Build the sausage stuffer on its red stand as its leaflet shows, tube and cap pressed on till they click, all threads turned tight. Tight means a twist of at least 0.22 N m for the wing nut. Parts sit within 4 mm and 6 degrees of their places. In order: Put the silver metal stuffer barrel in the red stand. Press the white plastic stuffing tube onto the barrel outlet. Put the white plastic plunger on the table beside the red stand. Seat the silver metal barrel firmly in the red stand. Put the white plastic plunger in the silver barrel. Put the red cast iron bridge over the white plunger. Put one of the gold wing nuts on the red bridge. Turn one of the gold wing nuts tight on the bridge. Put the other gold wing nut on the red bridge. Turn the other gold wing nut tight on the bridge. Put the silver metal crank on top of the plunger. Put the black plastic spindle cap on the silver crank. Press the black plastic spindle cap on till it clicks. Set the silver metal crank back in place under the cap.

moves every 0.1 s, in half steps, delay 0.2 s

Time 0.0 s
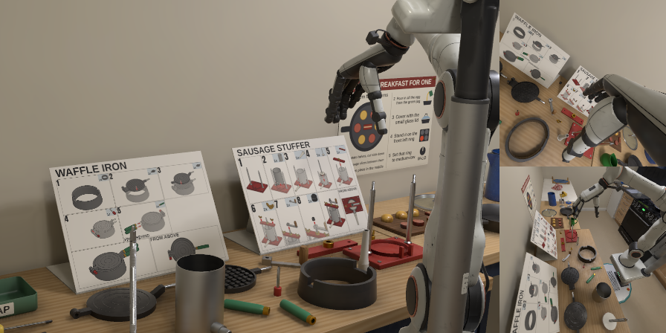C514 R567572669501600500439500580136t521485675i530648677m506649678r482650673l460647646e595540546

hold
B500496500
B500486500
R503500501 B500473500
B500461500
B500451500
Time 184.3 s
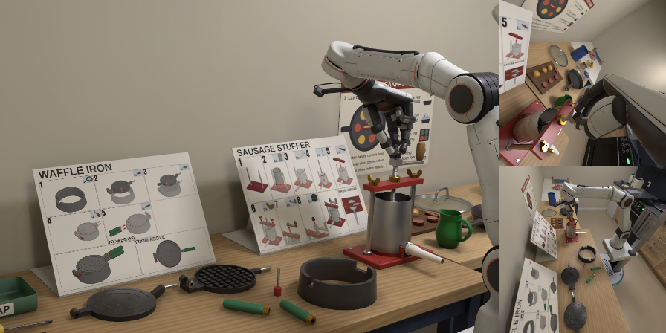C514 R601598717535592483567488573010t521550676i534582678m509582678r486560579l469559572e620548616

Rt500498500i500503500m500503500
Rt500495500i500507500m500507500r500499502l500499502
Rt500494500i499507500m500507500r500496504
Rr500498508l501497507
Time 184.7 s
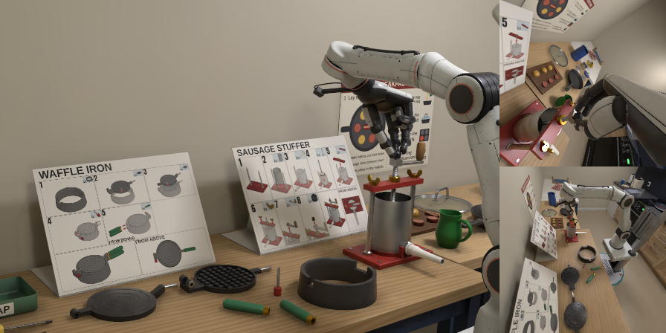C514 R601598717535592483567488573016t521547676i534585678m509585678r486560579l469559572e620548616

Rt501498500r500499506l501499504
R504498499501500502500r500500504l501498507
R506498498503500508500r500500503l501499506
R507498495507500514500r500500503l501498504
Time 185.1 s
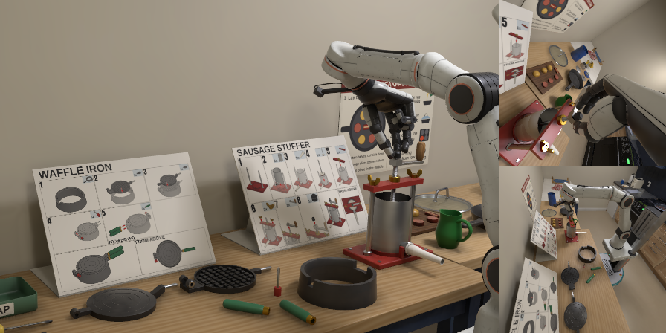C514 R601598717535592483567488573028t521542676i533592678m509592678r486558587l469557578e620548616

R511498494512498523500r500500503l501500502
R513500493514498529500r500500503
R515500495518498532500r500500503
R511500496518498532500l500500501
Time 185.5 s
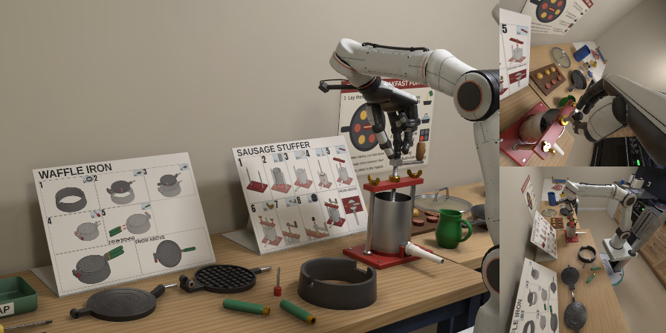C514 R601598717525596488567492573028t521542676i533592678m509592678r486557591l470555584e624546611

R509498495514498527500
R507498495510500516500
R503500497505500507500
hold
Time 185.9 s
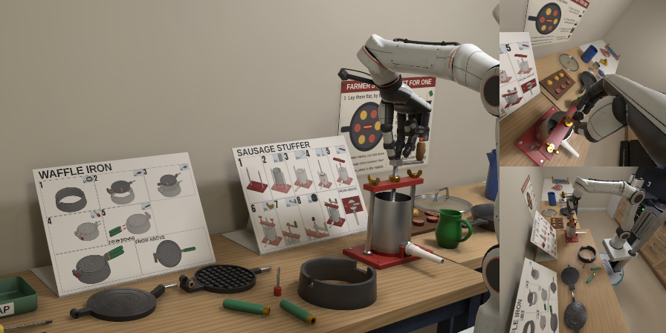C514 R602599717504600498567499574028t521542676i533592678m509592678r486557593l470555585e633542600

hold
Rt500501500i500497500m500498500
Rt500504500i500494500m500495500
hold
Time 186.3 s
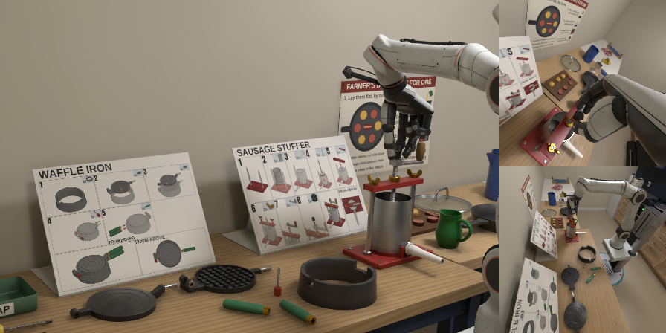C514 R602599717501600500567499574028t521542676i533592678m509592678r486557594l470555585e634542598

Rt500503500i500494499m500495500
Rt500503500i500494499m500495500
Ri500495500m500495500
Rt500498500i500501500m500495500
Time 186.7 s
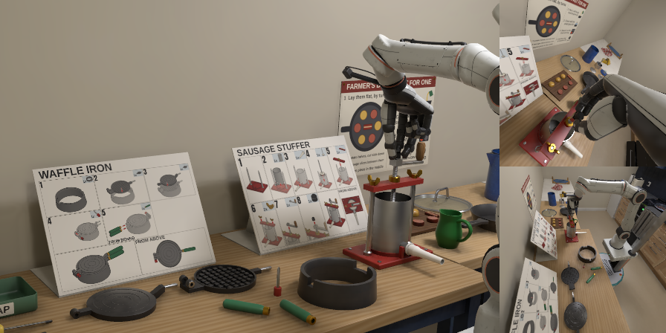C514 R602599717501600500567499574017t522546676i533584678m509585678r486557594l470555585e634542598

Rm500495500
Rt500503500i500498500m500500499
Rt500508498i499495499m500499498r500500498l501500498
Rr500500496l501501496
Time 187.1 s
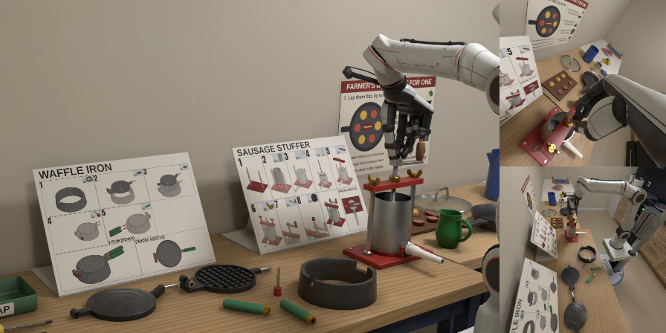C514 R602599717501600500567499574016t521544676i534584678m509580678r486557594l470555585e634542598

Rt501507498i499495498m500497499r500500496
Rt501508498m500496499r500500496l501501496
Rt501509498i499494499r500500496l501501496
Rr500500496
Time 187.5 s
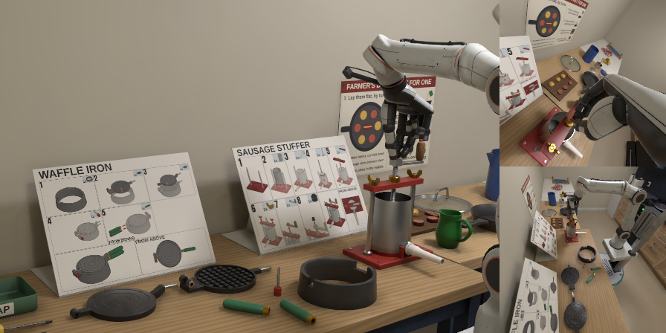C514 R602599717501600500567499574013t521547676i533582678m509580677r486557590l470556581e634542598

Rt501510498r500501496l500501497
Rt501509498i499494498r499501496l500501497
hold
Rr499501497l500501497
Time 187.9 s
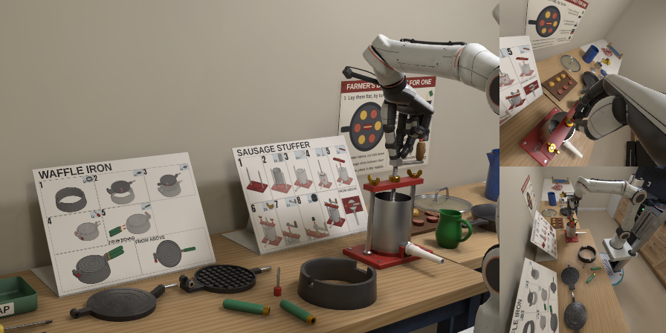C514 R602599717501600500567499574012t521547676i534582679m509580677r486558584l470558576e634542598

Rt502511497i499493497m500496498
R502502499t502514496i498492497m500494498r500502498l500501498
R502504499
R501508497t502515496i498491498r500502499
